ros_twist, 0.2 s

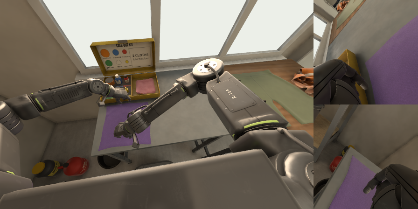R 303 128 64, 1 0 -100, 20 98 0, 25, tips 12 13 104, 13 66 105, 6 36 62, -8 34 56, -18 33 50. L 525 131 63, 12 2 -99, -12 99 0, 25, tips 13 -13 105, 13 -66 106, 5 -37 62, -8 -34 55, -18 -33 50. Base. Head -9 56. Camera 124 -9 596, 55 -8 -83, -15 -99 0

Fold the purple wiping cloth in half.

right_twist: {linear: {x: -0.029, y: 0.029, z: -0.118}, angular: {x: 0.00, y: 0.00, z: 0.05}}
right_gripper: {position: 0.026}
right_thumb: {thumb_x: 0.000, thumb_y: 0.000, thumb_z: 0.000}
right_index: {index_x: 0.000, index_y: 0.000, index_z: 0.000}
right_middle: {middle_x: 0.000, middle_y: 0.000, middle_z: 0.000}
right_ring: {ring_x: 0.000, ring_y: 0.000, ring_z: 0.000}
right_little: {little_x: 0.000, little_y: 0.000, little_z: 0.000}
left_twist: {linear: {x: 0.000, y: 0.003, z: -0.113}, angular: {x: 0.00, y: 0.00, z: 0.00}}
left_gripper: {position: 0.026}
left_thumb: {thumb_x: 0.000, thumb_y: 0.000, thumb_z: 0.000}
left_index: {index_x: 0.000, index_y: 0.000, index_z: 0.000}
left_middle: {middle_x: 0.000, middle_y: 0.000, middle_z: 0.000}
left_ring: {ring_x: 0.000, ring_y: 0.000, ring_z: 0.000}
left_little: {little_x: 0.000, little_y: 0.000, little_z: 0.000}
cmd_vel: {linear: {x: 0.000, y: 0.000}, angular: {z: 0.00}}
head: {pan: 0.00, tilt: 0.00}
